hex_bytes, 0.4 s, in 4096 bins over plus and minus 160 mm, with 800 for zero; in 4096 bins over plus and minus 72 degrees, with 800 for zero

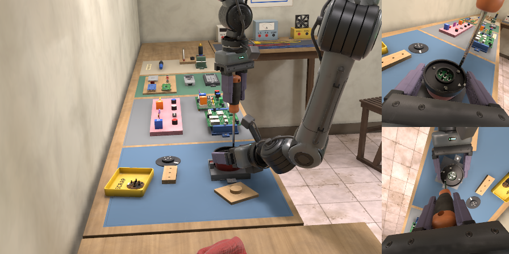R 100 337 1184, -2 100 1, -81 -1 -59, 33. L 87 487 1152, -48 31 82, 86 0 51, 81. Base. Camera 544, -1 33 94, 100 4 0

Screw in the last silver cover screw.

8068078788077FE926CAC8008008008008008003C5800800800
